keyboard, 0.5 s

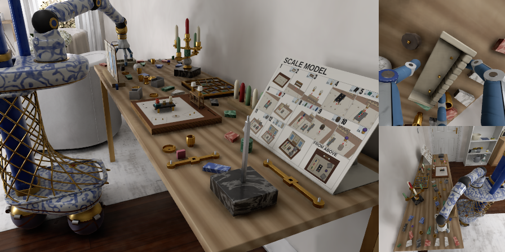R -436 433 2051, 0 100 -1, -39 0 92, 96, tips 0 -56 147, 49 28 147, -49 28 147. Base. Camera 1231, 0 40 92, 100 0 0

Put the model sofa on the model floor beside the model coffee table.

> f4 x11 thumb 0 9 0 index -7 -4 0 middle 7 -4 0
